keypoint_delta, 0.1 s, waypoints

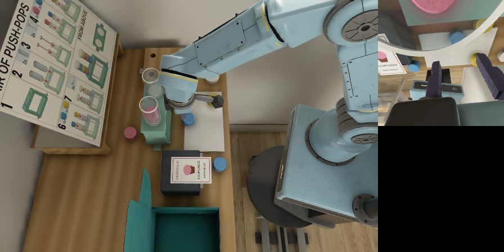R -32 665 326, 0 100 1, -12 -1 99, 50. Base. Camera 813, -2 92 40, 100 2 0

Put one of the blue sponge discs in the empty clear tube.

R508547510494500499505500500 B501500500
